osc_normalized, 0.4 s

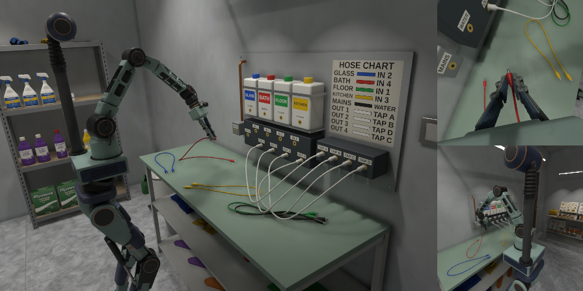R 595 -43 215, 26 -42 -87, -85 -53 0, 14. Base. Camera -202 -1462 700, 48 82 -32, 85 -52 -6

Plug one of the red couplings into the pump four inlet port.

[-0.163, -0.161, 0.405, 0.001, -0.002, 0.302, 0.89, 0.000, 0.000, 0.000]
